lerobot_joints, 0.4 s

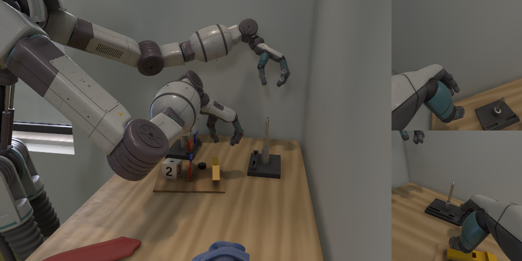R joints 54 21 -65 104 11 -90 93, 670 70 129, 13 23 -96, 92 -40 2, 42, tips 22 27 153, 34 90 154, 10 89 154. L joints 72 25 -26 53 66 -77 -10, 915 254 308, -14 -34 -93, -92 38 0, 41, tips 21 -28 153, 30 -88 154, 6 -89 155. Torso joints 558. Base. Camera 337 -1180 549, 17 94 -29, 98 -18 0
{"right_j1.pos": 54.1, "right_j2.pos": 20.8, "right_j3.pos": -65.0, "right_j4.pos": 104.4, "right_j5.pos": 10.9, "right_j6.pos": -89.9, "right_j7.pos": 92.8, "right_grip.pos": 35, "right_thumb_x.pos": 21.6, "right_thumb_y.pos": 27.3, "right_thumb_z.pos": 153.1, "right_index_x.pos": 33.9, "right_index_y.pos": 89.5, "right_index_z.pos": 154.2, "right_middle_x.pos": 9.6, "right_middle_y.pos": 89.4, "right_middle_z.pos": 154.3, "left_j1.pos": 71.8, "left_j2.pos": 25.2, "left_j3.pos": -26.4, "left_j4.pos": 53.2, "left_j5.pos": 65.9, "left_j6.pos": -77.2, "left_j7.pos": -9.5, "left_grip.pos": 34, "left_thumb_x.pos": 21.5, "left_thumb_y.pos": -27.7, "left_thumb_z.pos": 153.0, "left_index_x.pos": 29.6, "left_index_y.pos": -88.5, "left_index_z.pos": 154.5, "left_middle_x.pos": 6.0, "left_middle_y.pos": -88.9, "left_middle_z.pos": 154.5, "t1.pos": 557.7, "forward.pos": 0.0, "left.pos": 0.0, "turn_left.pos": 0.0}

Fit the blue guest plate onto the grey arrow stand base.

{"right_j1.pos": 55.0, "right_j2.pos": 19.2, "right_j3.pos": -72.8, "right_j4.pos": 111.8, "right_j5.pos": 12.6, "right_j6.pos": -102.3, "right_j7.pos": 85.6, "right_grip.pos": 35, "right_thumb_x.pos": 21.7, "right_thumb_y.pos": 27.7, "right_thumb_z.pos": 153.1, "right_index_x.pos": 33.9, "right_index_y.pos": 89.5, "right_index_z.pos": 154.2, "right_middle_x.pos": 9.6, "right_middle_y.pos": 89.5, "right_middle_z.pos": 154.3, "left_j1.pos": 71.8, "left_j2.pos": 25.2, "left_j3.pos": -26.4, "left_j4.pos": 53.1, "left_j5.pos": 65.8, "left_j6.pos": -77.2, "left_j7.pos": -9.5, "left_grip.pos": 34, "left_thumb_x.pos": 21.6, "left_thumb_y.pos": -27.8, "left_thumb_z.pos": 153.2, "left_index_x.pos": 29.6, "left_index_y.pos": -88.5, "left_index_z.pos": 154.4, "left_middle_x.pos": 6.0, "left_middle_y.pos": -88.9, "left_middle_z.pos": 154.5, "t1.pos": 557.9, "forward.pos": 0.1, "left.pos": -0.1, "turn_left.pos": 0.0}
